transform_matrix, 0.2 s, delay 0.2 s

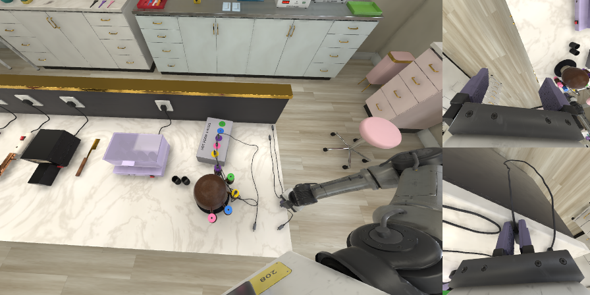R 144 -358 14, -2 12 -99, -98 -20 0, 13. L 300 470 480, 0 0 -100, 42 -91 0, 94. Base. Head -26 64. Camera 216 -27 821, 40 -19 -90, -44 -90 0
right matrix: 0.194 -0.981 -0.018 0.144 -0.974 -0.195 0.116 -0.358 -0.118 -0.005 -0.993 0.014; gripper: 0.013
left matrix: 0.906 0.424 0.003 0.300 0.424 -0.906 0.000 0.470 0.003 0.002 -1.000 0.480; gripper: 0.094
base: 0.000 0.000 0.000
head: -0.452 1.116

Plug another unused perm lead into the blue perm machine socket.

right matrix: 0.195 -0.981 -0.019 0.144 -0.974 -0.196 0.115 -0.358 -0.116 -0.004 -0.993 0.018; gripper: 0.000
